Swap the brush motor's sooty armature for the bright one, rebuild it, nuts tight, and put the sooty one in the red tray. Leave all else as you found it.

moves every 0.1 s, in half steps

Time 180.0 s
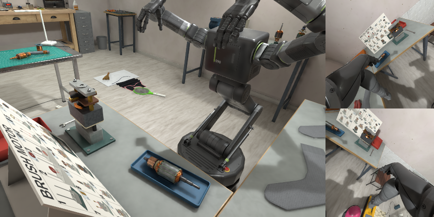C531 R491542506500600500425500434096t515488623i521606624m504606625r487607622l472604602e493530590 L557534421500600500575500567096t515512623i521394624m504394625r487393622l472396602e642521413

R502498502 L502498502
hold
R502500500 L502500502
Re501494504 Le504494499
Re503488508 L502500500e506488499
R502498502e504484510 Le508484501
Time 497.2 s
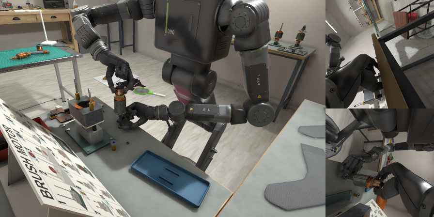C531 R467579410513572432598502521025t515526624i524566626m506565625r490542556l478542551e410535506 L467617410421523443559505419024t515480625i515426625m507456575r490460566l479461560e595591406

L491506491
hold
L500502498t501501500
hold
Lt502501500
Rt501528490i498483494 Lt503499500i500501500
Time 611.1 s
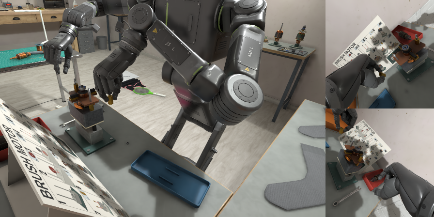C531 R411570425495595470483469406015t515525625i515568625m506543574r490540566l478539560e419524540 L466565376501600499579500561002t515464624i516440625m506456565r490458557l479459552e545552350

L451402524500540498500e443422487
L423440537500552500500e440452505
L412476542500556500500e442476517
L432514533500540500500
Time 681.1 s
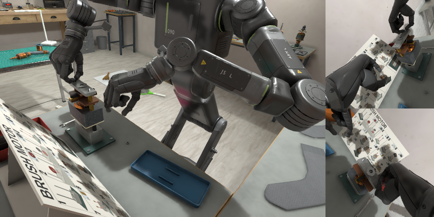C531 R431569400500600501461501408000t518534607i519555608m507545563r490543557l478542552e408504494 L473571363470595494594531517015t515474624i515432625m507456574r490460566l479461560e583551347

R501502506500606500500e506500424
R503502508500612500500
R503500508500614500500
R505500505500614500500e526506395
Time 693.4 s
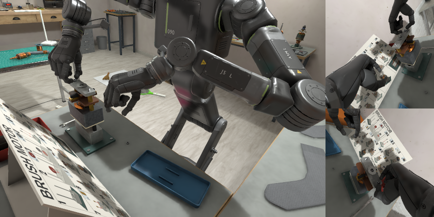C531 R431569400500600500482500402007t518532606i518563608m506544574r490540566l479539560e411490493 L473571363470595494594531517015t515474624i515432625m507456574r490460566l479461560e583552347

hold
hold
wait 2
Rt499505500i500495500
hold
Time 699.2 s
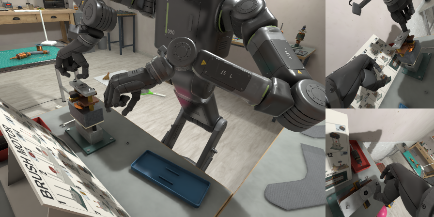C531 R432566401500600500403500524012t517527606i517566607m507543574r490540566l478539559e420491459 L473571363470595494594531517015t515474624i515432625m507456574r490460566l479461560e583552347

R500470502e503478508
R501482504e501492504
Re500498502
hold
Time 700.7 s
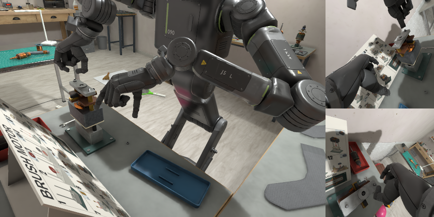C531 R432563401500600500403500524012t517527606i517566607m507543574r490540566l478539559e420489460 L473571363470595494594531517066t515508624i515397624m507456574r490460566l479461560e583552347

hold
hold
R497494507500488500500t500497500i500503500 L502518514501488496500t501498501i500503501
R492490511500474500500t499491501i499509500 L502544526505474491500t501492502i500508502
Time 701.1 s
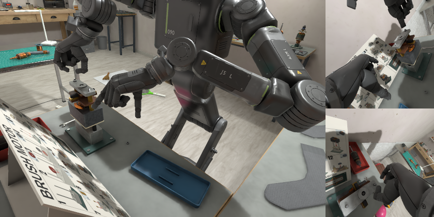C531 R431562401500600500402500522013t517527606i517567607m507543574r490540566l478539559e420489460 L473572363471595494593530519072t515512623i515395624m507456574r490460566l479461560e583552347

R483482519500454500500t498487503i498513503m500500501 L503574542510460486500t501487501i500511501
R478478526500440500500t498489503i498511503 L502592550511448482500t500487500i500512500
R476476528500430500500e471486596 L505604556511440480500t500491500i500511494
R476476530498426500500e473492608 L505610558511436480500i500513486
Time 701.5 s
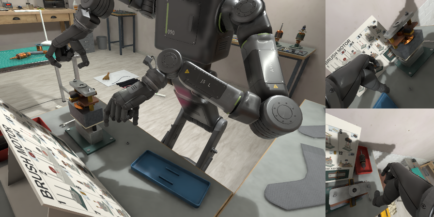C531 R428559405500600501401500485033t515514609i515580610m507543574r490540566l478539559e415487474 L474589372483598494585517550049t515497626i515410624m507456574r490460566l479461560e573567356

R474482530496426503500e476504615 L505608556511438480500t500499497i501512483
R473492533495426505500e477520625 L506604554513442480500t500495493i501510488
R470508539489426508500e485538634 L505584542509452482500t500489485i501510495
R468522543484428513500e491558645 L505560530506466487500t500489484i501510499
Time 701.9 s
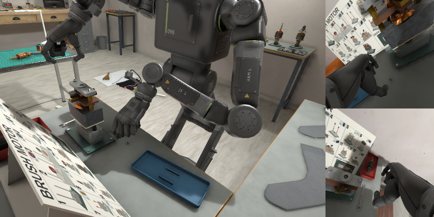C531 R422558411498600496421496439033t515513609i515580610m507543574r490540566l478539559e411490498 L476609382498600499560503580035t516490618i516426608m507456574r490460566l479461560e562581370

R469534549480430515500e502572654 L503532516503482493500t501490488i501505500
R469540549478432516500e517578647 Lt501490495i501505500
R469540547478434514500e531578633 L502500500t501490498i500504500
R470538543480436513500e537570616 L504500499500500500500t500496500i500501500
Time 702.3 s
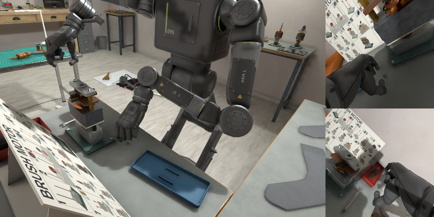C531 R415565420494598480457480412033t515513609i515580610m507543574r490540566l478539559e413504526 L476613384501600500554500584018t517477607i518434608m507456574r490460566l479461560e560583374

R475530534483448511500e533552580 L502498498t500500499i500503499m500500498r500499498l500500498
R479520524487464508500e522530551 Lt500501500i500501500m499500500r500499500l500500499
R490510512493480505500 Lt501497500l500500501
R496502503 L502498498m500500501r500500501l500500501
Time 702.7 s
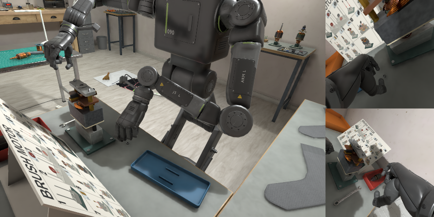C531 R411570425495595470483470406033t515513609i515580610m507543574r490540566l478539559e418511538 L476613384501600500554500584015t517476606i518435607m506456574r490459566l479461559e560583374

Lt501496500
Lt500499499i500502499r500500499l500500499
Lt500499500i500500501r500501500l501500500
Lt500499500i500502500
Lt500496499i500503499m500500497r500500497l500499498
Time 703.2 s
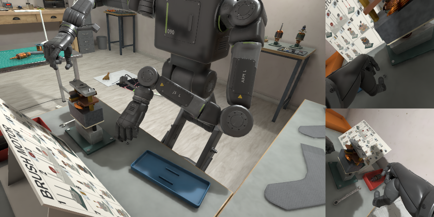C531 R411570425495595470484469406033t515513609i515580610m507543574r490540566l478539559e418511538 L476613384501600500554500584012t517472606i518435608m506456574r490460566l479461560e560583374

Lt500499500i500499500m500500501r500499500l500499500
Li500498500m500500501r500500501l500500501
Lr500500502l500500501
Ll500501500
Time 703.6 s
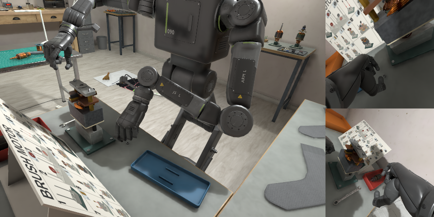C531 R411570425495595470484469406033t515513609i515580610m507543574r490540566l478539559e418511538 L476613384501600500554500584010t517471606i518435608m506456574r490460566l479461560e560583374

hold
hold
R503498495
hold
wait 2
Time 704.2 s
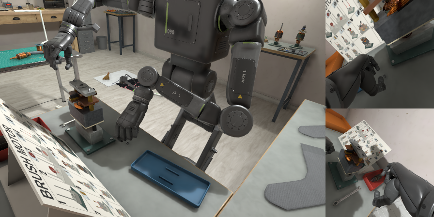C531 R411570425495595470484469406033t515513609i515580610m507543574r490540566l478539559e418511537 L476613384501600500554500584011t517471606i518435608m506456574r490460566l479461559e560583374

L502512498
L502524498
L502532498500502500500
L502530498
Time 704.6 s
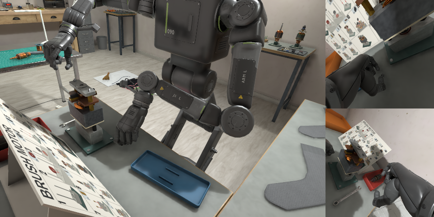C531 R411570425495595470484469406033t515513609i515580610m507543574r490540566l478539559e418511537 L476618384501600500554500584011t517471606i518435608m506456574r490460566l479461559e561583375

L502526498
L502518500
hold
L500502500
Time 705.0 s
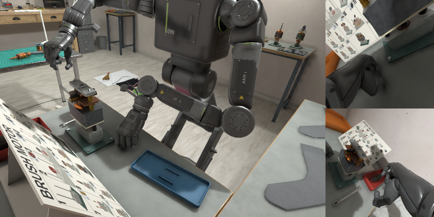C531 R411570425495595470484469406033t515513609i515580610m507543574r490540566l478539559e418511537 L476621384501600500554500584011t517471606i518435607m506456574r490460566l479461559e562584375

hold
hold
L502500500
Li499500501
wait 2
Lt500495500i500505500
hold
Li501505500
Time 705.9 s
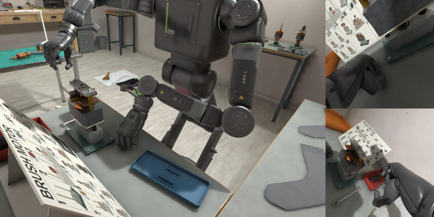C531 R411570425495595470484469406033t515513609i515580610m507543574r490540566l478539559e418511537 L476621384501600500555500584005t517467606i518439607m506456574r490460566l479461559e562584375

Li500504500
Lt500499500i500504500
Lt500499500i500504501
Lt500498500i500504501
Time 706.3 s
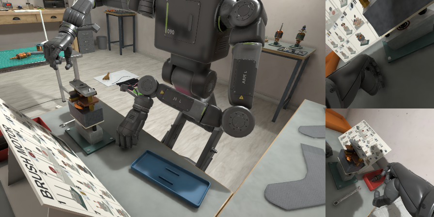C531 R411570425495595470484469406033t515513609i515580610m507543574r490540566l478539559e418511537 L476621384501600500554500584001t517465606i518443608m506456574r490460566l479461559e562584375

Lt500497500i500504500
Lt500501500i500501500
Lt500498498i500502498m500500499r500500498l500499499
Lt501497498i501503498m500500497r500500497l501500497
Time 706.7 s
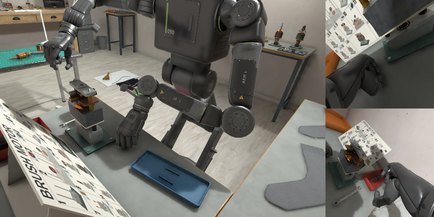C531 R411570425495595470484469406033t515513609i515580610m507543574r490540566l478539559e418511537 L476621384501600500554500584000t517465606i519444607m506456574r490460565l478461559e562584375

Lt501496498i501504498l501499497
Lm500500497r500500497
Lm500500497r500500497l500500498
Lm500500497r500500497l500500498
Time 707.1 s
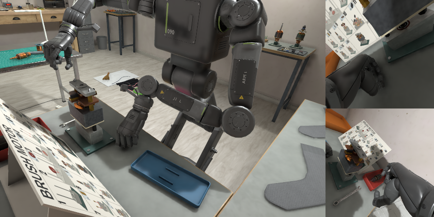C531 R411570425495595470484469406033t515513609i515580610m507543574r490540566l478539559e418511537 L476621384501600500554500584000t518465606i519444607m507456570r490460562l479460555e562584375

Lm500500497r500500497l500500498
hold
L500498500m500500497r500499498l500499498
L500488500
L500472500e491494491
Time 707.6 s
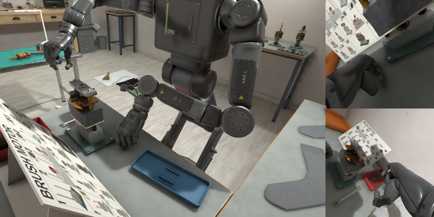C531 R411570425495595470484469406033t515513609i515580610m507543574r490540566l478539559e418511537 L476620384501600500555500584000t518465606i519444608m507456566r490459559l478460553e562584375

L502448498m500499498r499499499l500499499e484488486
L502424498e477486483
L502402498e465484483
L500392500e455480483
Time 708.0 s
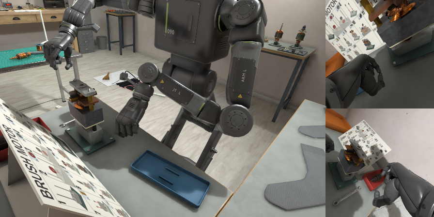C531 R411570425495595470484469406033t515513609i515580610m507543574r490540566l478539559e418511537 L476607384501600500555500584000t518465606i519444607m507455564r490458558l478459552e558582372

L502404500
L500422500e460474480
L500438500e459432434
L500438498e453384398
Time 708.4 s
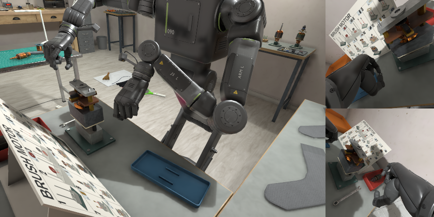C531 R411570425495595470484469406033t515513609i515580610m507543574r490540566l478539559e418511537 L476591385500600500555500584000t518465606i519444607m507455564r490458558l478459552e550575366

L503424495e448344387
L503408495e447336409
L498398498e450346437
L486398500e454366463
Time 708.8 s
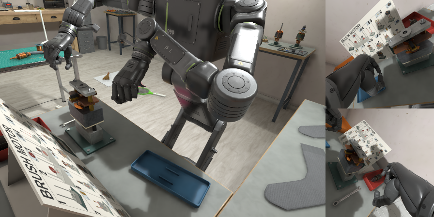C531 R411570424495595470484470406033t515513609i515580610m507543574r490540566l478539559e418511537 L476577384500600499555501584000t518465606i519444607m507455564r490458558l478459552e540545348

L464418502e453388485
L441440499e453404497
L425466498e449418510
L417484497e448428518
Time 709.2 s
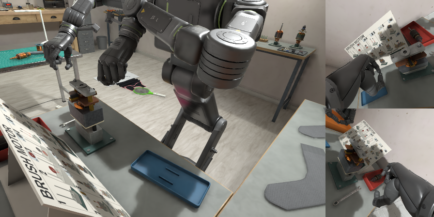C531 R411570425495595470484470406033t515513609i515580610m507543574r490540566l478539559e418511537 L465562384501600500555500584000t518465606i519444607m507455564r490458558l478459552e531525347

L415498497e449444524
L421502498e455468525
L445516499e467496521
L471526498
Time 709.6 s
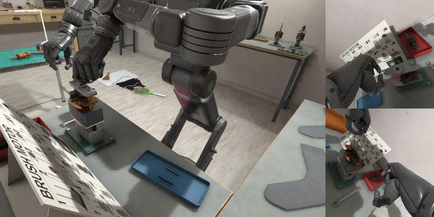C531 R411570425495595470484469406033t515513609i515580610m507543574r490540566l478539559e418511537 L450563384501600500554499584000t518465606i519444607m507455564r490458558l478459552e522518352

L492526499
hold
hold
hold
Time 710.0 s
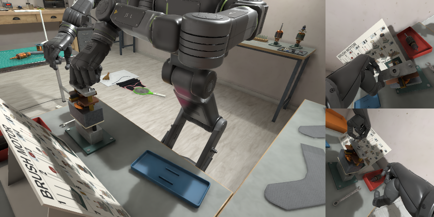C531 R411570425495595470484469406033t515513609i515580610m507543574r490540566l478539559e418511537 L448566384501600500555500584000t518465606i519444607m507455564r490458558l478459552e521520352

hold
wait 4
L506496499
hold
hold
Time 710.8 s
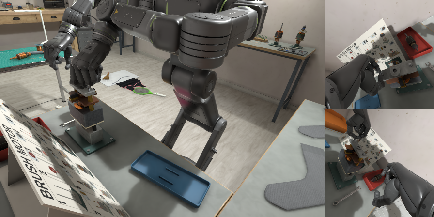C531 R411570425495595470484470406033t515513609i515580610m507543574r490540566l478539559e418511537 L449566384501600500555500584000t518465606i519444607m507455564r490458558l478459552e522520352

hold
L506498499
L508500499
L508502499
L506504501
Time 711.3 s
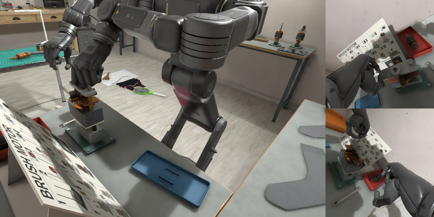C531 R411570425495595470484470406033t515513609i515580610m507543574r490540566l478539559e418511537 L449566383501600500555500584000t518465606i519444607m507455564r490458558l478459552e522520352

L504504501
L502504500500502500500
L502506500500516500500
L502506498500530500500
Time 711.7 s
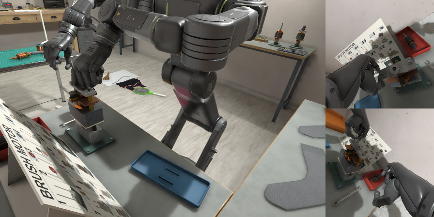C531 R411570425495595470484469406033t515513609i515580610m507543574r490540566l478539559e418511537 L449567384501600500560500580001t518465606i519444607m507455564r490458558l478459552e523521351

L502506498500538500500
L502506500500540500500
L502506500500542500500
L502504500500542500500i500502500r500499499e533496481
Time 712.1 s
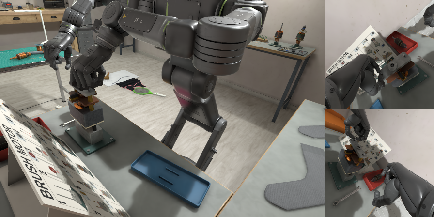C531 R411570425495595470484470406033t515513609i515580610m507543574r490540566l478539559e418511537 L449568383501600499579500561000t518465606i519445606m507455564r490458558l478459552e529521348

L502502500500542500500
L504502501500542500500
L504502501502544500500
L504500501502540500500
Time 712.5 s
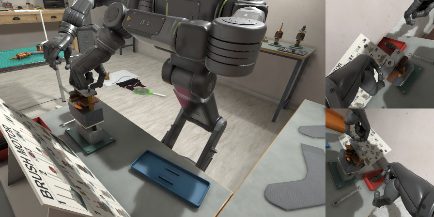C531 R411570425495595470484470406033t515513609i515580610m507543574r490540566l478539559e418511537 L449568383501600499593500537000t518465606i519444606m507455564r490458557l478459552e534520345

L504502501500526500500
hold
hold
hold
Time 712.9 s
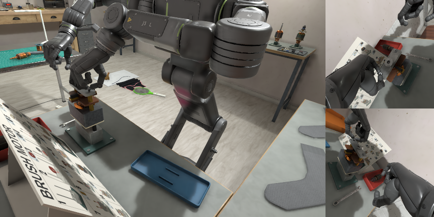C531 R411570425495595470484470406033t515513609i515580610m507543574r490540566l478539559e418511537 L449568383501600499596500530000t518465606i519444606m507455564r490458557l478459552e536521344

L504502501502538500500t500494497i500504500
L502502502502576500500e530484487
L502502502500594500500i501505499m500500499r500499499l500500499
L502500502500594502500
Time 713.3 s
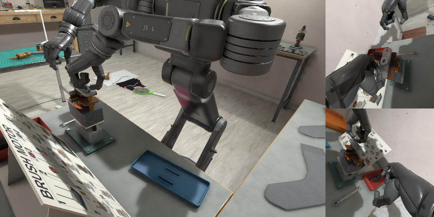C531 R411570425495595470484470406033t515513609i515580610m507543574r490540566l478539559e418511537 L448568384501600499599499484000t517463606i519444608m507455564r490457557l478459551e541518342

L502500502500590502500
L502500502502592502500
L502500502502592500500e472514513
L503498504500596500500
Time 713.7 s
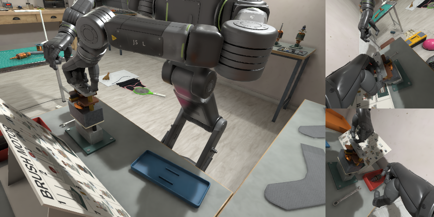C531 R411570425495595470484469406033t515513609i515580610m507543574r490540566l478539559e418511537 L448569384500600499571499430000t517463606i519444608m507455563r490457556l478459551e539521343

L503498504500606500500
L505500503500614502500
L505498505502620502500e406504557
L505498505502604500500
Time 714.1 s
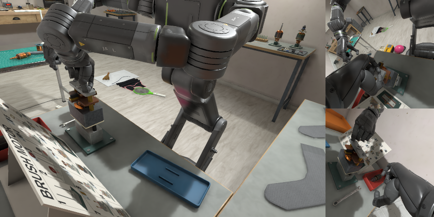C531 R411570424495595470484470406033t515513609i515580610m507543574r490540566l478539559e418511537 L448569384499600500503500400000t517464606i519445608m507455563r490457556l478459551e524524351

L505498505500564500500
L505498503
hold
hold
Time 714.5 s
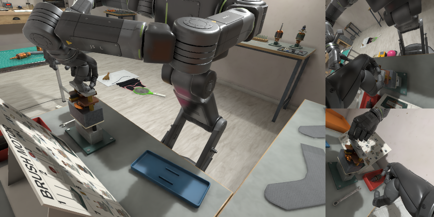C531 R411570424495595470484470406033t515513609i515580610m507543574r490540566l478539559e418511537 L448569385499600501485500401000t517465606i519445608m507455563r490457556l478459551e517523355

L504496501t501495498
L502494502t500498499i500501499
Lt500501500i500499500
L502494502498492500500
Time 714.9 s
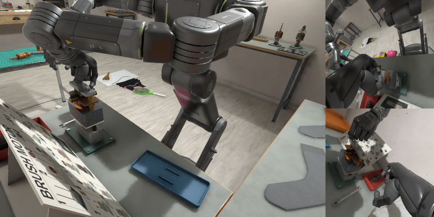C531 R411570425495595470484470406033t515513609i515580610m507543574r490540566l478539559e418511538 L448568385500600501485500401001t517466606i519445608m507455563r490457556l478459551e517523356

L502494500498456500500t500502500i500498500
L502496498498418500500t500503500i499496500m500500501e569504453
L503498493500392502500t500505500i499493500m500501504r500502503l501501503
L503498493500388502500t500502500m500501507r500501503l500501503e589484447
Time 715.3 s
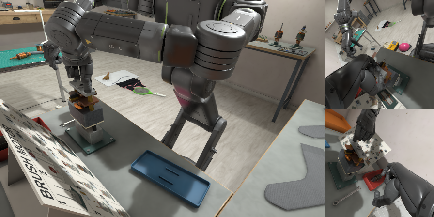C531 R411570425495595470484469406033t515513609i515580610m507543574r490540566l478539559e418511537 L448568385500600499529499404006t517469606i518441608m507455564r490457557l478459551e528524349

L503498495500392502500m500501507r500502507l501502506
L502496500500400502500m500500506
L502496502500406502500m500500504r500500504l500500503
L504498499502410502500r500500502l500500502
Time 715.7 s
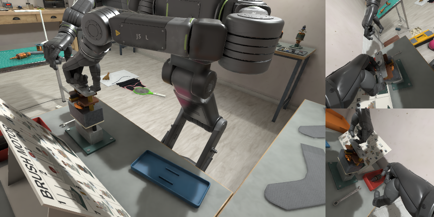C531 R411570425495595470484470406033t515513609i515580610m507543574r490540566l478539559e418511538 L448568384500600498583499444008t517469606i518437608m507456572r490459563l478461557e540518342

L506498497502412502500m500500502r500500502e512476496
L506498497500410500500
L504498497500406500500l501500501
L504498499500400500500r500501501
